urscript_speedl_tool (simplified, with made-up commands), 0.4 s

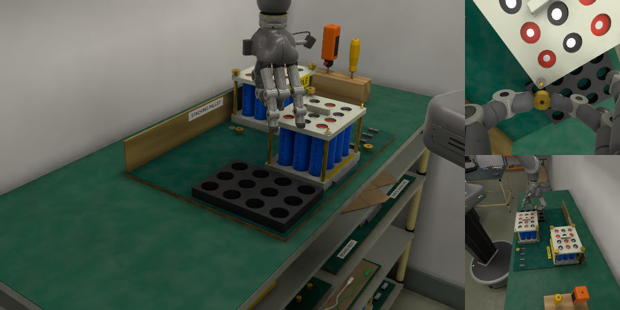R 91 444 1115, 1 100 -3, 33 -3 -94, 17, tips 0 -22 157, 30 96 176, 0 18 160, -30 95 177. Base. Camera 623, 1 45 89, 100 -2 0

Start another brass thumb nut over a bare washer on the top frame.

speedl(in_tool([0.019, -0.004, 0.030, 0.00, 0.00, 0.00]), a=5)
rq_move(250)
set_thumb([0.000, 0.000, 0.000])
set_index([0.000, 0.000, 0.000])
set_middle([0.000, 0.000, 0.000])
set_ring([0.000, 0.000, 0.000])
set_base([0.000, 0.000, 0.000])
